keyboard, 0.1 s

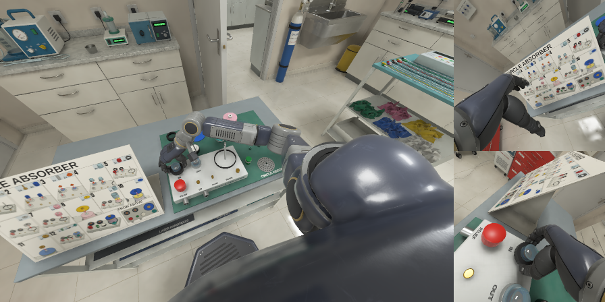R -212 557 317, -1 100 0, -96 -1 -29, 48, tips 14 15 124, 24 78 125, 5 77 125, -10 43 56, -22 42 51. L -463 322 -12, 1 100 0, 50 0 -86, 96, tips 15 12 123, 21 -106 124, 4 -106 125, -13 -107 122, -28 -104 102. Base. Head -30 54. Camera 631, 0 81 59, 100 0 0

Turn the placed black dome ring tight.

R> s1 x15 L> s1
